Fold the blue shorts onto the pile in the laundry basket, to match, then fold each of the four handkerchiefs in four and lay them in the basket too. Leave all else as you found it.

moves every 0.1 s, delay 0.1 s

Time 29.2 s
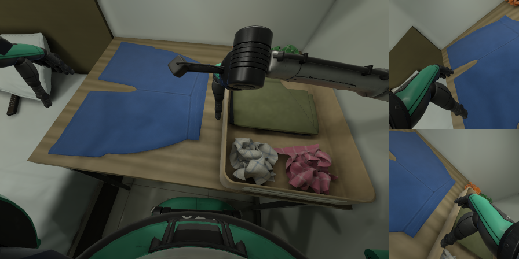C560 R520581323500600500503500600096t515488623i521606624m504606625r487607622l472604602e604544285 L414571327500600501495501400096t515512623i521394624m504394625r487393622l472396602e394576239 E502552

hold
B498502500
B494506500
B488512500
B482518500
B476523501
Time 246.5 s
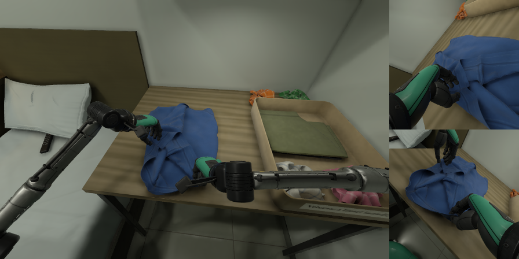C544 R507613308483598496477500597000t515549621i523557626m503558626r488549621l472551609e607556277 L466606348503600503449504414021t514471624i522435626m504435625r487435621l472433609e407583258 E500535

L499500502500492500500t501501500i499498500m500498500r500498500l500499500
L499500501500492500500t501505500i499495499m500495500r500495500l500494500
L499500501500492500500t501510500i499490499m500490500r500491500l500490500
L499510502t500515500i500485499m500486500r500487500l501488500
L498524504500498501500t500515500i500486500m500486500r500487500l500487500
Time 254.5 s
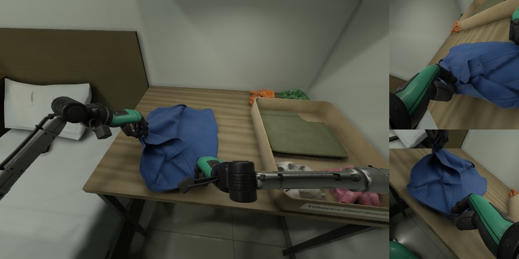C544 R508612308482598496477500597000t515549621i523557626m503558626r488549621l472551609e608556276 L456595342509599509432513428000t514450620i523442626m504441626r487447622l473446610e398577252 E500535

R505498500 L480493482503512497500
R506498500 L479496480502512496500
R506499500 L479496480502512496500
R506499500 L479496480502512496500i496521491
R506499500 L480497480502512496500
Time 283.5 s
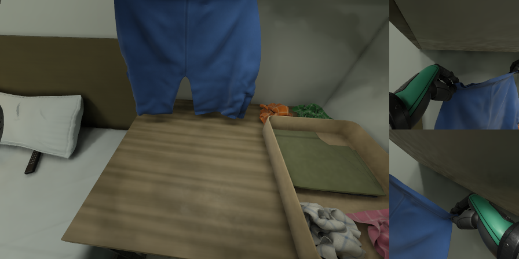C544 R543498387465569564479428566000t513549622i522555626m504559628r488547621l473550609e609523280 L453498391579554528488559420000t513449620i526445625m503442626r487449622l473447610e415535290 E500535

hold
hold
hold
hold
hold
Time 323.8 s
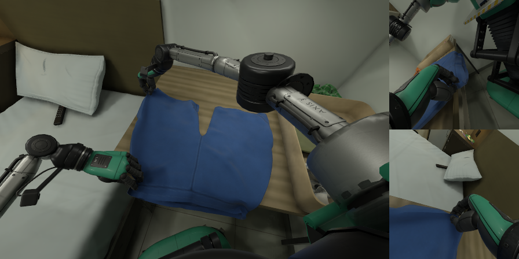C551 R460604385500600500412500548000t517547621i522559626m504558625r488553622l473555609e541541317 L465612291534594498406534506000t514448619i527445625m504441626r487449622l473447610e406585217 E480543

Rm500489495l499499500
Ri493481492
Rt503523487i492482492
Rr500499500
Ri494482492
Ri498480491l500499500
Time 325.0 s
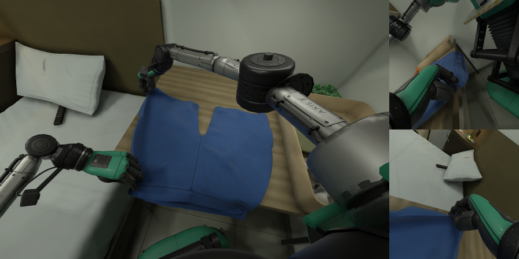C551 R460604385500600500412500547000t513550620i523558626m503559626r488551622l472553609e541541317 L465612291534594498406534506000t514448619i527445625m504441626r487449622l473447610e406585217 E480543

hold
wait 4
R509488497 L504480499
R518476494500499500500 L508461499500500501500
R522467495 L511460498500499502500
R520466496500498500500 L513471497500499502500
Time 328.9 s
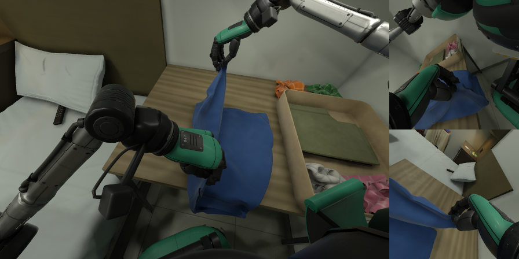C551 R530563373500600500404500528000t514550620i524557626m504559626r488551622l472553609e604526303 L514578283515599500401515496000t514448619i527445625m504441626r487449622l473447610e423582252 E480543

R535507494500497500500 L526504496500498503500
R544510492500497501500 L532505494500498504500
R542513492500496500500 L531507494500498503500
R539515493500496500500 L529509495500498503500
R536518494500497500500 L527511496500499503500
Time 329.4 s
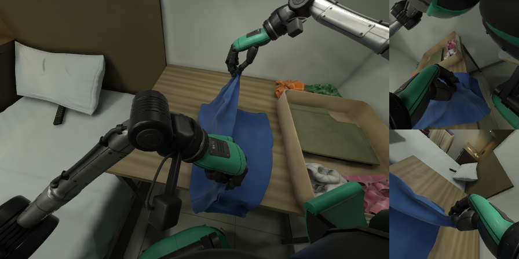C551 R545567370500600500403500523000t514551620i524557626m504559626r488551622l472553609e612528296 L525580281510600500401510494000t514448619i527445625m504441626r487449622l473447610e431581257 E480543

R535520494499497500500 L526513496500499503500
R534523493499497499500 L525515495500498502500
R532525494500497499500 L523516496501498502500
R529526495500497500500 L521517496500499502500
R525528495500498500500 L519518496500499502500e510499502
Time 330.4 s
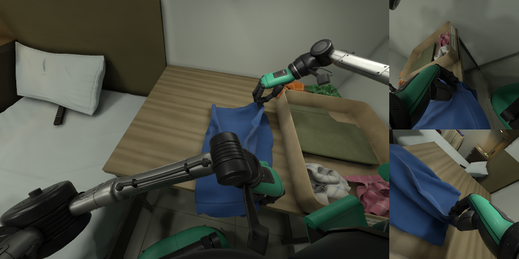C551 R576595366500600500401500514000t514551620i524557626m504559626r488551622l472553609e620533286 L548599278501600500401501489000t514448619i527445625m504441626r487449622l473447610e445578264 E480543

R507535498 L505524499e498498501
R504534498 L503523499500499500500
R502521499 L501514500
hold
hold
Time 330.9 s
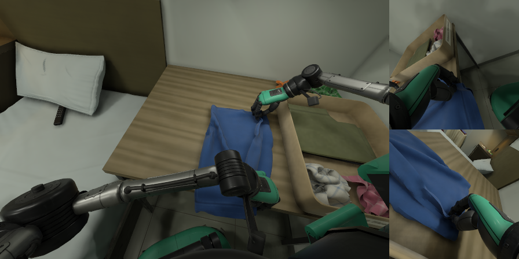C551 R579612365500600500401500513000t514551620i524557626m504559626r488551622l472553609e618536288 L550611278500600500401500488000t514448619i527445625m504441626r487449622l473447610e445578264 E480543

hold
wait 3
L500500499
hold
hold
hold
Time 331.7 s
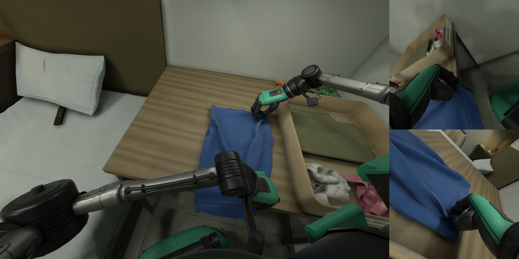C551 R579612365500600500401500513000t514551620i524557626m504559626r488551622l472553609e618536288 L550611278500600500401500488000t514448619i527445625m504441626r487449622l473447610e445578264 E480543

hold
R500500500
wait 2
R504500499500505498500 L500500500
R508501499499511495500 L501501500
R510501498498515493500 L502501500
R510501498498515493500 L502502500t506478487
R508501498499510496500t505516492i496483493m500489495r500501500l500501500 L502501500t505485492i493514493m500510495r500499500l500499500
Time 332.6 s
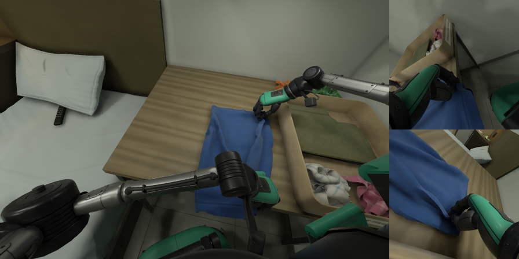C551 R583613365507600497405508529000t514551620i524557626m504559626r488551622l472553609e620535285 L551611278500600500401500488000t513448619i527445625m504441626r487449622l473447610e445578264 E480543

R505501499500504498500t503501500i497492497m500494497r500505500l500504500 L503500499t503501500i494507497m500505497r500496500l500496500
Rt502485504i498501499m500500498r500508499l501506500 L504500499t502518505i496496500m500498499r500489500l500493500
R502500500t503485505i499499500m501498499r500506500l500506500 L504500500t504517505i499499500m501502499r500494500l500495500
R502500500t503479504i499505499m501504498r500509500l499509500 L504500500t506524506i498493500m501497499r500492500l499492500
R502500500t501490502i499503500m500502500r500503500l500504500 L504500500t503511502i499497500m501499500r501499500l500496500
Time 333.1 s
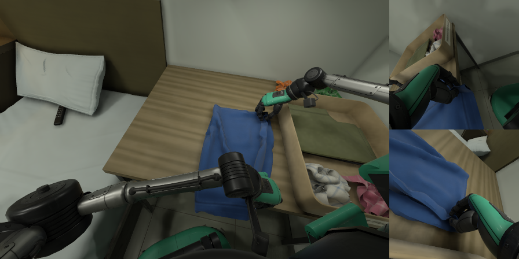C551 R585613364510599497407510535005t515538624i521558626m504558625r488558621l473559609e621534283 L552612278500600500401500488006t514462624i521442625m504441625r487441622l473441610e446578264 E480543

R502500500t500492500i499509499m500507500r500507500l500507500 L503500499t500508500i500493500m500493500r501494500l500493500
Rt499500500i499504500m500502501r500502500l500502500 L503500499t499499500i500499500m500499500r500498500l500498500
R501498499t499497499i499507499m500505500r500505500l500505500 L507500499t499503500i500494500m500494500r500493500l500493500
R501497499t500499500i500503500m500502500r500502500 L511500499t499500500i500498500m500498500r500498500l500497500
R501497500t500498500i501502501m500503500r500503500l500503500 L513500499t500505500i500494500m500494500r500494500l500494500
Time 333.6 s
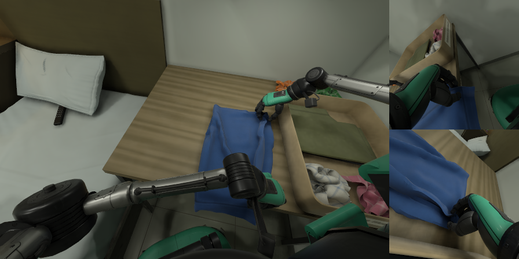C551 R586613364510599497407511535022t515529624i520567624m504565625r487565621l472567609e621534283 L555612277500600500401500488021t515472625i521435625m504435625r488434622l473432610e449578264 E480543

R501497500t500498500m500502500r500502500l500502500 L512500499t500501500i500499500m500499500r500499500l500499500
R501497500 L512499498t500504500i500497500m500497500r500497500l500497500
R500495500i500499500 L511498499m500498500
R499485500 L506489502501499497500
R497473500 L500478507501498494500
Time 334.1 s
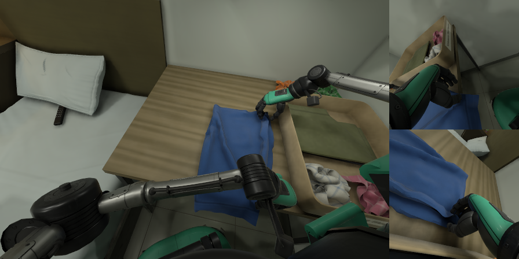C551 R586611364510599497407511535026t515526624i521568626m504567625r487568621l473570609e621534283 L561611277500600500401500488030t515476625i521431625m504431625r488430622l473428610e455578265 E480543

R496466500 L496471509501498493500e487488510
R496466500 L494472510501498493500t500497500i500503500m500503500r500503500l500502500e482478517
R499468500500503502500 L487479518501498492500t500495499i500502500m500501500l500503500e473476515
R502471498501506504500 L480487527501497490500t501488497i500505499m500503499r500506500l500506500e466484506
R504472497502508504500 L476492531502497489500t500496500i500504500m500504500l500503500e465495497
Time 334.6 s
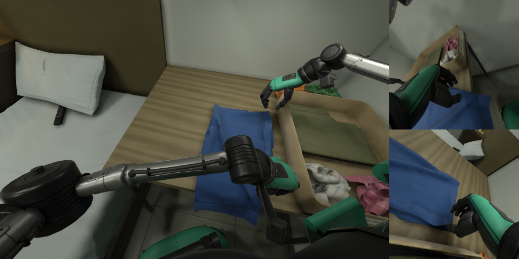C551 R585594364508600497408509537026t515526624i521567626m504567625r487568621l473570609e623532279 L558599284514599502402514485026t515473624i521433625m504432625r488433622l473430610e447570270 E480543

R504473496502508504500 L476493531502497489500t500496499i500503499m500502499r500505500l500505500e468502491
R504472497502508505500 L476493531502497489500t501488497i500508498m500504499
R504474497502507505500 L477493530502497490500t500500501i500503500m500503500r500504500l500505500
R503483498501505503500 L484496520501498493500t500501502m500503501
R501493499 Lt499504502i500500501m500503501
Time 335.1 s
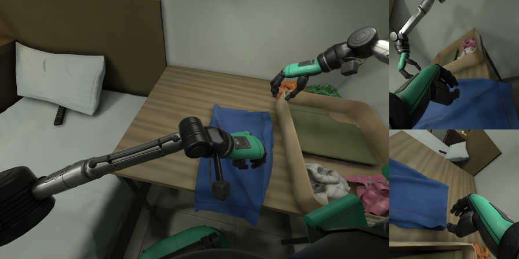C551 R587580363500600500413500550026t515526624i521567626m504567625r487568621l473570609e627530272 L546595300532594507408533480010t516464623i521440624m504437625r488439622l473437610e431570266 E480543

Lt500496499i500502500m500501500
Lt502482493i500509497m500505498
Lt500499500i500499500m500501500
Lt500494498i500502499m500503499
Lt501491497i500505499m500503499
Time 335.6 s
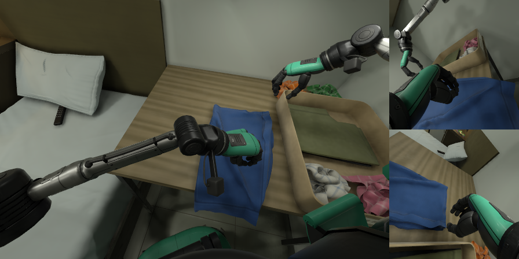C551 R587580362500600500414500551026t515526624i521567626m504567625r487568621l473570609e627529271 L546594301534594507408534480001t516458622i521443624m504441625r488440622l473438610e429570265 E480543

R499500500 Lt501489496
L500500500t499509503i500495501m500498501
Lt499512504i500496501m500497502
R500499500 Li500497501
hold
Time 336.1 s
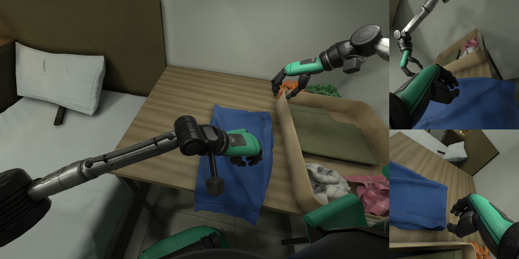C551 R587580362500600500414500551026t515526624i521567626m504567625r487568621l473570609e627530271 L546595301533594507408534480007t515463624i521441625m504441625r488440622l473438610e429570265 E480543

R492499499501501501500t500498500i500502500m500502500r500502500l500503500 L493498502500497500500t500505500i500497500m500497500r500496500l500497500
R476500497502502503500 L479496505500492499500i500497500
R462500494502504505500t500496500i500504500m500504500r500504500l500504500e502503496 L467494508499489498500t500505500i500496500m500496500r500496500l500496500
R456500493502505507500e502503497 L462494509499487497500t500505500i500496500m500496500r500496500l500495500
R457500493502504507500t500496500i500504500m500504500r500504500l500503500e501502499 L462494510499487497500t500505500i500496500m500496500r500496500l500495500
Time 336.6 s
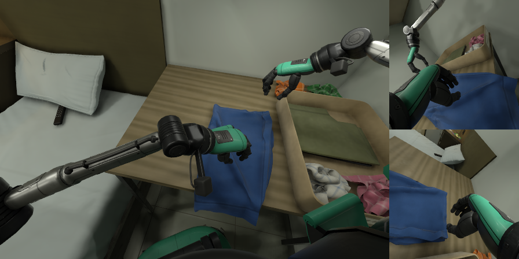C551 R576579361495600502416494554032t515523624i521570626m504570625r487571621l473573609e627529270 L536592303534593511412536469017t515469624i521437625m504437625r488436622l473435610e423571262 E480543

R458500494503504507500t500497500i500503500m500503500r500503500l500503500 L464492510499487498500t500505500i500494500m500495500r500495500l500495500
R458502493503505507500t500496500i500504500m500504500r500504500l500504500 L464494509499487498500i500496500
R458501493502505507500t501496500i500503500m500503500r500504500l500504500 L464494509499487498500t500506500i500494500m500494500r500494500l500495500
R457500493502504507500t501496500i500503500m500503500l500503500 L463494510499487498500t500504500i500497500m500496500r500496500
R457500494503504507500t500496500i500504500m500503500r500504500l500503500 L463494510499487498500t500507500i500494500m500493500r500494500l500493500
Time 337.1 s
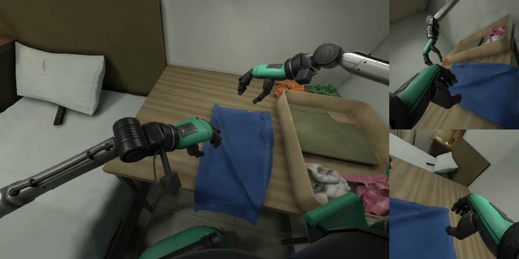C551 R553580357483598507422482561042t515518624i521575626m504576625r487576621l473578609e627530270 L517589309535592518424539448032t515477624i521429625m504430625r488429622l473427610e409572250 E480543

R458501494503505506500t500496500m500504500l500503500 L464494510499487497500t500504500i500497500m500497500r500497499l500496500
R458501494503505506500t500496500i500504500m500504500r500504500l500504500 L464493509499487497500t501507500i500493500m500494500r500493499l500494500
R457501493502504507500t500497500i500503500m500504500r500503500l500504500 L464493509499487498500t501503500i500497500m500497500r500496500l500497499
R457501493502504507500t500496500i500504500m500504500r500504500l500504500 L464494510499488498500t500507500i500493500m500493500r500493500l500493499
R457501493503505507500t500496500i500504500r500504500l500503500 L463494510499488498500t500503500i500497500m500497500r500497500l500497500
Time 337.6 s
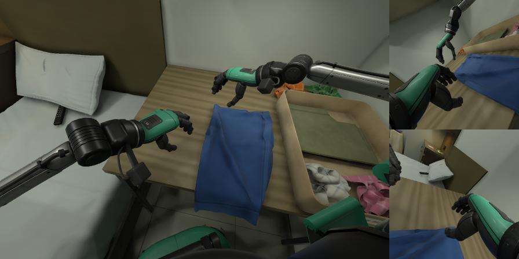C551 R530580354472595513430471565053t515513624i521581626m504581625r487581621l473584609e625531277 L497585314535590525441542431046t515484624i521422625m504422625r488421622l473420609e400571238 E480543

R457501493503505507500t500496500i500504500m500504500r500504500l500502500 L463494510499487498500t500507500i500493500m500493500r500493500l500493500e486490481
R465500494502503506500t500497500l500502500 L471495508499489498500t500505500
R482500497501502503500 L485497504
Rl500501500
hold
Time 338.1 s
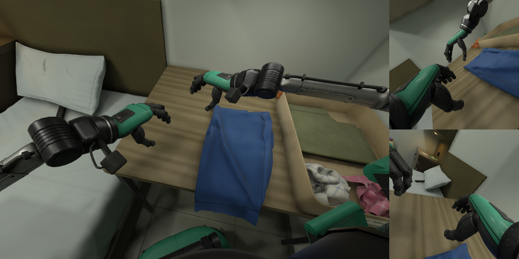C551 R513581352465592518437463568062t515508624i521585626m504586625r487586621l473588609e620534286 L483583318534590529454542422061t515491624i521415625m504415625r488414622l473412609e394567230 E480543

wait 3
L500500500
L500500500
hold
hold
R500499500 B498500497
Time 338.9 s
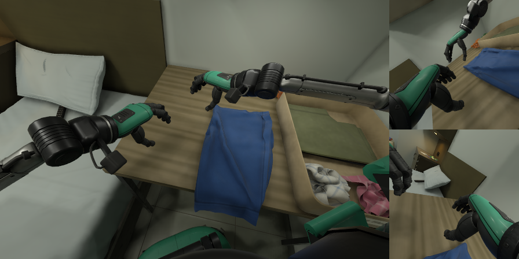C551 R513581352465592518437463568062t515508624i521585626m504586625r487586621l473588609e620534286 L483583318533590529454542422061t515491624i521415625m504415625r488414622l473412609e394567230 E480543

B490500488
B478501473
B466502459
B455503446
L501498496 B447504437
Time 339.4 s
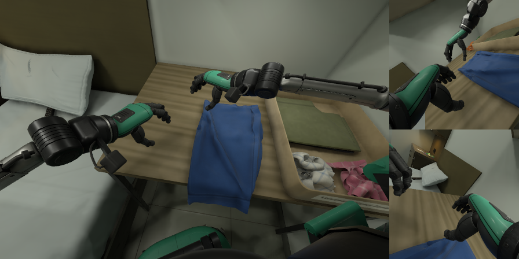C551 R513581351465592518437463569062t515508624i521585626m504586625r487586621l473588609e620534284 L484584318534590528454542422061t515491624i521415625m504415625r488414622l473412609e394567228 E480543

B442505430
B440506426
B440506425
B443505429
B448504436
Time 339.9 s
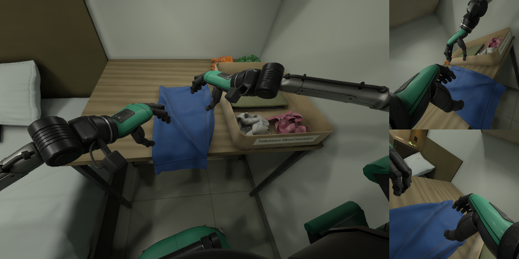C551 R513581352465592518437463568062t515508624i521585626m504586625r487586621l473588609e619534286 L483584318533590529454542422061t515491624i521415625m504415625r488414622l473412609e393567230 E480543

B456503446
B466502459
B478501474
B490500488
hold
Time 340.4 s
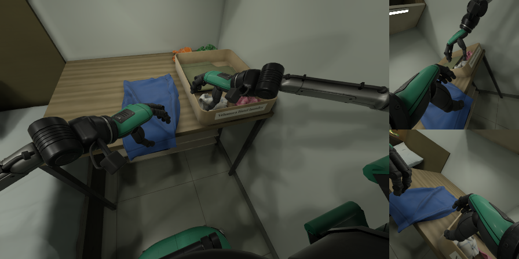C550 R513580352465592518438462568062t515508624i521585626m504586625r487586621l473588609e619534287 L483583318533590529454542422061t515491624i521415625m504415625r488414622l473412609e393567231 E480543

hold
hold
hold
hold
hold
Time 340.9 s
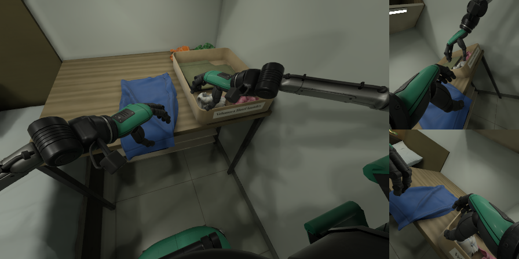C551 R513581352465592518437463568062t515508624i521585626m504586625r487586621l473588609e620534286 L483584318533590529454542422061t515491624i521415625m504415625r488414622l473412609e394567230 E480543

hold
E502500
E519498
E545494
E570490
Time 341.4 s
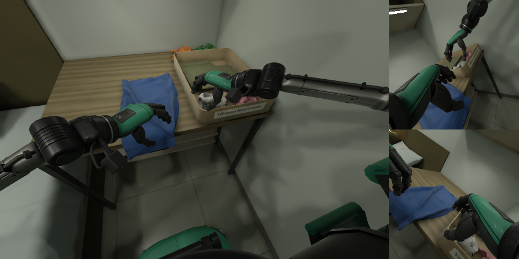C551 R515581352465592519438463569062t515508624i521585626m504586625r487586621l473588609e621534284 L485584318534590528452542423061t515491624i521415625m504415625r488414622l473412609e394567231 E481543

E576489
E559491
hold
hold
hold
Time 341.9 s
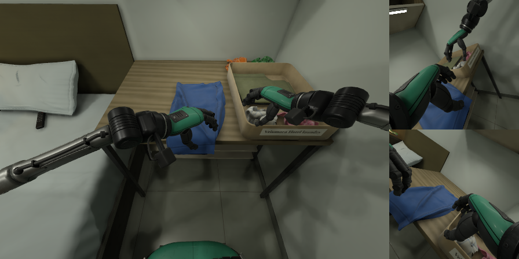C548 R552582342473592528463463585062t515508624i521585626m504586625r487586621l473588609e632535245 L513584320541590516431542441061t515491624i521415625m504415625r488414622l473412609e400568265 E499540

hold
hold
hold
R491509489504499503500 L492510499502498496500
R481519478507498505500 L483520498504495493500
R476523472508497506500 L479524496505494492500
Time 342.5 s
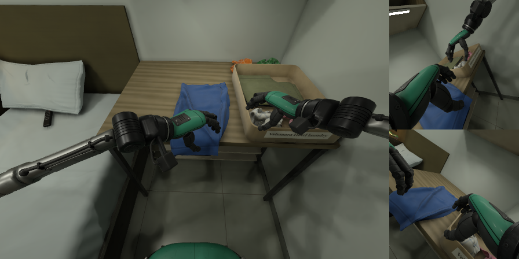C548 R552584338470590532465459584062t515508624i521585626m504586625r487586621l473588609e632535242 L512587319544588518433546442061t515491624i521415625m504415625r488414622l473412609e399568264 E500540

R477521474508497506500 L481522496505495492500
R478522475508497506500e499514495 L482523497504495492500
R477522475508497506500e498520496 L482524497504495492500
R477524475508499506500 L482522497505494492500
R478520482509501507500 L485517497506492492500
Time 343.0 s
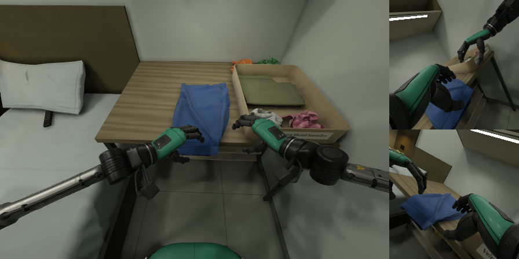C548 R540596326460581542467444576062t515508624i521585626m504586625r487586621l473588609e632541239 L503599318554579530446560440061t515491624i521415625m504415625r488414622l473412609e392573246 E500540

R481514490509503507500 L488512497507489493500
R483514493508504506500 L489511498507488493500
R483514494508504506500 L489511498507488493500
R483514494509504506500 L489511498507488494500
R483514494509504506500 L488511498506488494500
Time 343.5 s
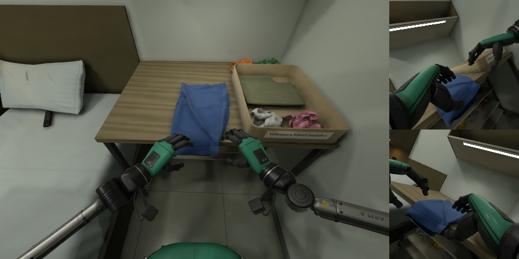C548 R530603321454568557479429567062t515508624i521585626m504586625r487586621l473588609e628555240 L496605317557566549467573440061t515491624i521415625m504415625r488414622l473412609e401586221 E500540

R483514494508504506500 L489511499506488493500
R482514494508504506500 L489511499507488493500
R482514494508505506500 L489510498507488493500
R483514494508505506500 L490510498507488493500
R483514494508504506500 L490511498507488493500
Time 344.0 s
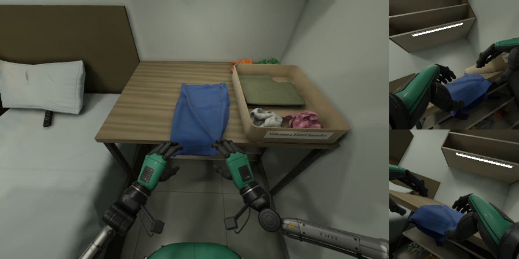C548 R521610319452553570493418557062t515508624i521585626m504586625r487586621l473588609e620572241 L490610317552552568489583445061t515491624i521415625m504415625r488414622l473412609e422593199 E500540

R485511495507503505500 L491510498505490495500
R491506497504502502500 L495505499503494497500
R497502499 L499501500501498499500
R500500500500500500500
hold
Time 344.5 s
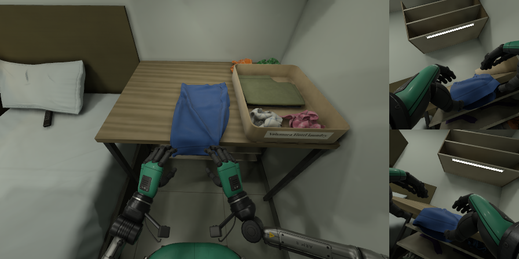C548 R516613317452544576500413550062t515508624i521585626m504586625r487586621l473588609e613581241 L487613317546544577501587450061t515491624i521415625m504415625r488414622l473412609e437594191 E500540

hold
hold
R501505503503500500500t500498500i500502500m500502500r500502500l500502500 L501505503503500500500t500501500i500499500
R501510505506500500500t500497500i500503500m500503500r500503500l500503499 L502510506506500500500t500502500i500498500m500498500r500499500l500499500
R500512506507500500500t500494500i500507500m500506500r500507500l500505498 L503512508507500500500t500507500i500493500m500493500r500494500l500495499
R500512506507500500500t500497500i500503500m500502500r500503500l500502499 L503511508507500500500t500502500i500498500m500498500r500498500l500498500
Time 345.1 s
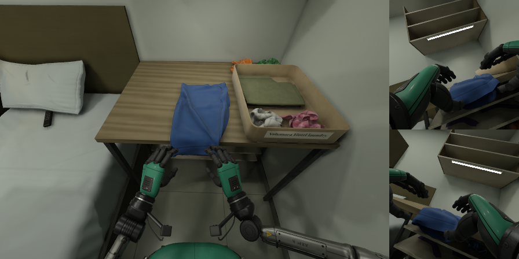C548 R516616319452540578500411545066t515506624i521587626m504588625r487588621l473590609e611582241 L487616318546540579501589455064t515493624i521414625m504414625r488413622l473411609e438596193 E500540

R500512506507500500500t500493500i500506500m500506500r500507500l500505498 L502512508507500500500t500506500i500494500m500494500r500494500l500495498
R500512506507500500500t500497500i500502500m500503500r500502500l500502499 L502512507507501500500t500502500i500498500m500498500r500498500l500498499
R500512507507500500500t500492500i500508500m500508500r500507500l500506498 L503512507507501500500t500508500i500492500m500492500r500492500l499494497
R500511507506500500500t500497500i500503500m500503500r500503500l500503499 L503511508506500500500t500502500i500498500m500498500r500498500l499497499
R500509508506500500500t500493500i500507500m500507500r500507500l499506498 L502509509506500500500t500506500i500494500m500494500r500493500l499493497e501506517
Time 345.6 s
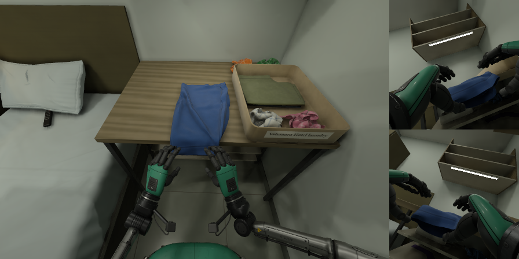C548 R516622322452529583500406533084t515498625i521596626m504596625r487596622l473597606e605587244 L489621323547529584500594467080t515501624i521405625m504405626r487405622l473407608e442600201 E500540

R499506510505500500500t500497500i500503500m500503500r500504500l500502499 L500506510505500500500t500503500i500498500m500497500r500497500e496505518
R499505511504500500500t500494499i500506499m500507500r500506500l500504498 L499505511504500500500t500508500i500494500m500492500r500492500l500492496e496505518
R500504511504500500500t500497499i500503499m500504500 L499505512504500500500t500502500i500498500m500497500r500498500l499496498e497504518
R500505511505500500500t501495499i500505499m500506500r500506500l499505497 L499505511505500501500t501506499i500494499m500493500r500494500l499493497e498504519
R499504512505500500500 L499504512505500501500i500495499r500495500l499495497e498503519
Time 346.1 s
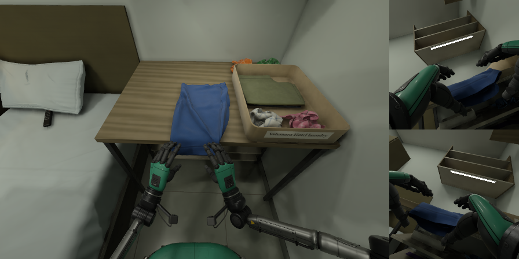C548 R516625328452521585500403524096t515491624i521603625m504603626r487604622l472602604e600590248 L489624328546521586501597476094t515508624i521399625m504399626r487398622l473401605e442602210 E500540

R499503514 L499503514t500504499e495503519
R499501517t500499500 L499501517e492502520
R499500519 L499500518e492501520
R499500519 L498499518l500501501e496501518
R499500518 L498500518
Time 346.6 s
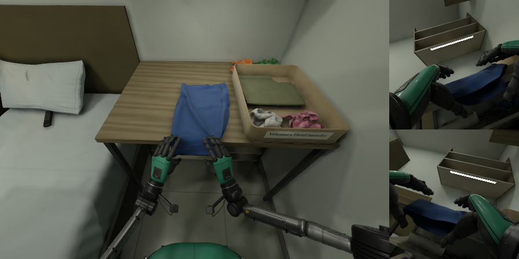C548 R515626336452518586500402521096t515488623i521604625m504606626r487607622l472601604e595591252 L488626337546518587500598479096t515512623i522394624m504394626r487393622l472396602e439604221 E500540

R499499517 L499500517l501500500
R499499510 L500499511l500499500
R500499504
hold
hold
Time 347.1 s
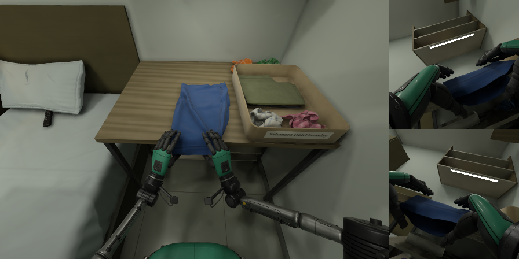C548 R514625342452518586500402521096t515488623i521604625m504606626r487607622l472601604e592591256 L488625343546519587500598479096t515512623i522394624m504394626r487393622l472396602e439604227 E500540

hold
L500500500
R500501499
hold
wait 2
R500502499504500500500 L501502499504500500500
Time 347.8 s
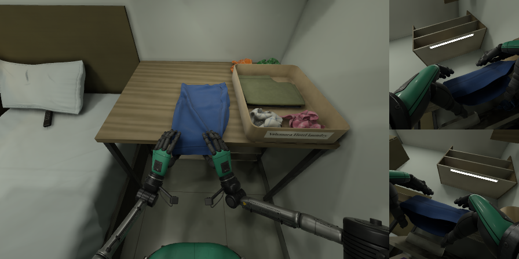C548 R515626342452518586500402521096t515488623i521604625m504606626r487607622l472601604e592591256 L488625343546519587500598479096t515512623i522394624m504394626r487393622l472395602e439604227 E500540

R499505497508500500500 L502505497508500500500
R499506497510500500500 L502507497509500500500
R499506498509500500500t500501501i500501500m500499500r500498500 L503506498509500500500t500499500r500502500l500501501
R499504501507500500500 L502504501507501500500t500495502i499503501m500501500r500506500l500504502
R498502505506500500500i499500500m500498500r500498500l499502499 L500502505506501500500t500499501i499502501r500502500l500501501
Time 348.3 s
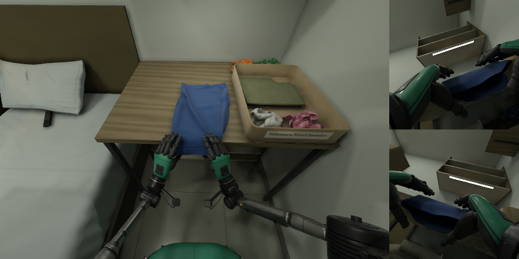C548 R514628341452506588500400507096t515489623i521605625m504606625r487606622l472601604e586593257 L489628341546506589500600493096t515511623i522394624m504394626r487394622l472396602e443604232 E500540

R499501508505500500500i500499500 L499501508505500500500
R499500508504500500500t500502501i500497501m500497500r500497500l499500500 L500501508504500500500t500499500i500502500m500502499r500500499l500499500
R500498505 L500499505t500496501m501500500r500501500l500502501
R500497502t500505501i500496500l500498501 L500497502t500496501m500502500l500501500
R501496500t500504501i500498500m501500500r500495500l500498501 L500495500t500497501m500501500r500503500l500502501
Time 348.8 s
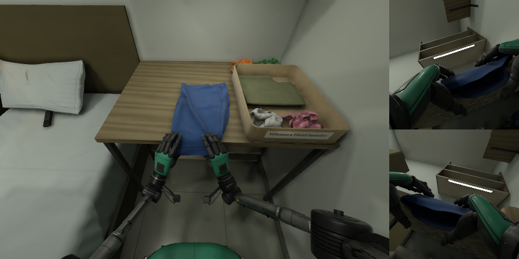C548 R514628344452500588500400500096t515491624i521602625m504603625r487603622l472600605e579594260 L488627345546500589500600500094t515507624i521402626m504396625r487397622l472399604e445603240 E500540

R500495500t500514502i500494501m500497500l500498501 L500495500t500492501i500498499m500503500r500505500l500501501
R500495500t500528502i500487502m500492500r500495500 L499496500t500498500i500495499r500501500l500501501
R500496500t501540499i499480502m500488500l500499500 L499496500t500497500i500498499m500505500r500504500l500502501
R500496500t501535496i499482501m500489500r500497500l500499501 L500496499t500500499m500505500r500504500
R500496500t501524494i500486499m500491500r500494500l500497501 L500495499t500497500i501502499m500505500l500503502
